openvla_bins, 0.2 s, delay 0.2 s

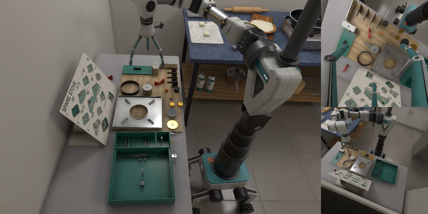R -70 -258 1166, -3 66 75, -1 75 -66, 175, tips 0 -96 200, 83 48 200, -83 48 200. Base. Camera 963, 4 -66 -75

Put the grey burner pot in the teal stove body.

127 137 138 128 128 128 255 128 128 128 128 128 128 128 128 128 128 128 128
